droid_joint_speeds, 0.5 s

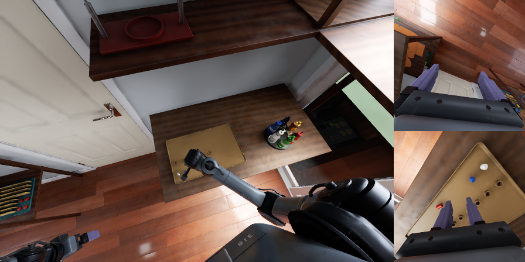R joints -7 4 -25 99 -4 -91 82, 350 -100 98, 0 -1 -100, 80 60 0, 34. L joints 11 85 -35 120 -71 -16 119, 301 438 252, 0 0 -100, 0 100 0, 94. Torso joints 772. Base. Head -31 66. Camera 211 -31 942, 35 -22 -91, -52 -85 0

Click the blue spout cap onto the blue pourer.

[0.24, -0.10, -0.23, -0.48, -0.01, 0.21, -0.02, 0.64, 0.00, 0.00, 0.00, 0.00, 0.00, 0.00, 0.00, 0.00, 0.000, 0.000, 0.000, 0.000, 0.00, 0.00]
